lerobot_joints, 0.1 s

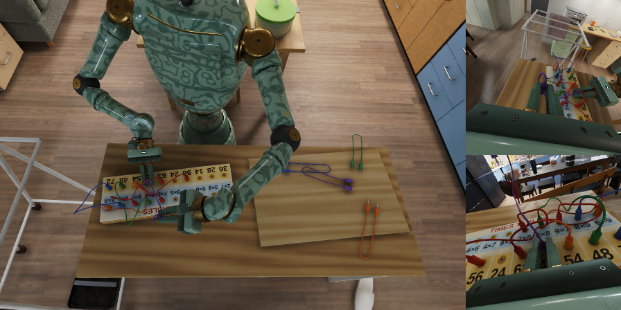R joints 52 27 -80 109 10 -65 -94, 517 6 935, 80 42 -43, 46 -89 0, 12. L joints 72 38 -56 71 -88 70 -74, 634 152 1078, 30 -81 -50, -94 -34 0, 13. Torso joints 354. Base. Camera 763 375 1849, -45 -12 -89, -33 94 4
{"right_j1.pos": 52.0, "right_j2.pos": 27.1, "right_j3.pos": -80.0, "right_j4.pos": 109.2, "right_j5.pos": 10.1, "right_j6.pos": -65.4, "right_j7.pos": -93.6, "right_grip.pos": 11, "left_j1.pos": 71.7, "left_j2.pos": 38.2, "left_j3.pos": -55.6, "left_j4.pos": 70.6, "left_j5.pos": -87.6, "left_j6.pos": 69.6, "left_j7.pos": -73.9, "left_grip.pos": 11, "t1.pos": 354.4, "forward.pos": 0.0, "left.pos": 0.0, "turn_left.pos": 0.0}

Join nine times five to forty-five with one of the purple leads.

{"right_j1.pos": 52.6, "right_j2.pos": 26.9, "right_j3.pos": -80.2, "right_j4.pos": 109.1, "right_j5.pos": 12.7, "right_j6.pos": -66.4, "right_j7.pos": -94.2, "right_grip.pos": 0, "left_j1.pos": 71.9, "left_j2.pos": 38.1, "left_j3.pos": -55.6, "left_j4.pos": 70.5, "left_j5.pos": -87.6, "left_j6.pos": 69.7, "left_j7.pos": -73.9, "left_grip.pos": 0, "t1.pos": 353.5, "forward.pos": -0.1, "left.pos": 0.0, "turn_left.pos": 0.0}
